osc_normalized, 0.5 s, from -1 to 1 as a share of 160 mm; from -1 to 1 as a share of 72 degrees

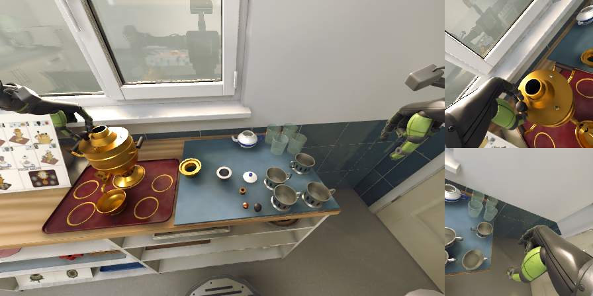R 341 -441 303, -1 -1 -100, 88 -48 0, 38, tips 15 10 124, 15 84 125, 6 43 74, -10 40 66, -22 39 60. L 551 409 246, -1 0 -100, -94 33 1, 26, tips 16 -26 124, 24 -66 125, 6 -67 126, -9 -41 56, -22 -42 51. Base. Head -6 42. Camera 104 -8 544, 74 -7 -67, -10 -100 0

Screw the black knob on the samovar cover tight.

[-0.003, -0.001, 0.000, 0.000, 0.000, 0.000, 0.21, 0.000, 0.000, 0.000, 0.000, 0.000, 0.000, 0.000, 0.000, 0.000, 0.000, 0.000, 0.000, 0.000, 0.000, 0.000, 0.000, -0.008, -0.001, 0.002, 0.005, 0.738, 0.42, 0.000, 0.000, 0.000, 0.000, -0.006, 0.000, 0.000, 0.000, 0.000, 0.001, 0.011, 0.048, 0.000, 0.011, 0.028, 0.000, 0.000, 0.000, 0.000, 0.000]
